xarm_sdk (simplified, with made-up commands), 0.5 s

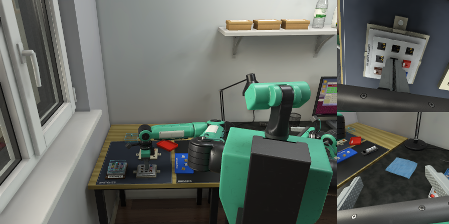R 516 -90 245, 51 80 -31, 86 -48 17, 110. L 305 599 40, 0 0 -100, 94 35 0, 3. Base. Camera -805 72 924, 86 31 -42, 33 -94 -1
right.set_servo_cartesian([515.9, -89.8, 245.0, 151.1, -69.2, 87.9])
right.set_gripper_position(850)
left.set_servo_cartesian([305.3, 599.2, 39.7, -180.0, 0.0, 110.6])
left.set_gripper_position(20)
base.move(0.0, 0.0, 0.0)

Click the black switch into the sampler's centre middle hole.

right.set_servo_cartesian([515.7, -89.7, 245.2, 150.9, -69.2, 88.1])
left.set_servo_cartesian([305.2, 598.9, 40.0, -179.9, 0.0, 110.6])
left.set_gripper_position(49)
base.move(0.1, 0.1, 0.0)
